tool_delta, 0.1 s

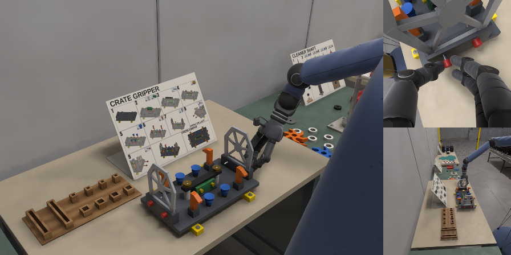R 231 854 1214, -46 82 -34, -26 24 94, 11, tips 0 -16 177, 15 15 179, -15 21 178. Base. Camera 919, 1 50 86, 100 -1 0

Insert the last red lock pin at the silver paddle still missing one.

R500500501500500500489t500503499i500496498m500500500 B500500500
